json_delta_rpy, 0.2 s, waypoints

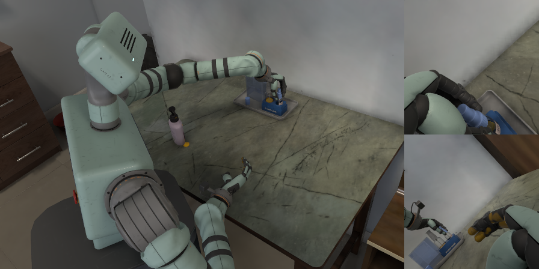R 380 50 88, 28 96 5, 96 -28 0, 43, tips -22 21 90, 18 76 105, 4 77 105. L 702 293 80, 7 -17 -98, -94 -35 0, 19, tips 13 -22 105, 17 -54 105, 3 -54 105. Base. Camera 88 -700 887, 21 74 -64, 92 -38 -14

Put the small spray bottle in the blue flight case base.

{"right": {"position": {"x": -0.1, "y": 0.1, "z": 0.1}, "grip": 0.52, "thumb": {"thumb_x": -0.3, "thumb_y": -0.5, "thumb_z": -0.3}, "index": {"index_x": 0.1, "index_y": 0.0, "index_z": 0.0}, "middle": {"middle_x": 0.0, "middle_y": 0.1, "middle_z": 0.0}}, "left": {"position": {"x": -1.1, "y": 0.2, "z": 22.4}, "rotation": {"roll": 0.2, "pitch": 0.1, "yaw": -0.2}, "grip": 0.46, "thumb": {"thumb_x": 0.0, "thumb_y": 11.1, "thumb_z": 0.0}, "index": {"index_x": 0.0, "index_y": -12.6, "index_z": 0.0}, "middle": {"middle_x": 0.0, "middle_y": -12.6, "middle_z": 0.0}}}
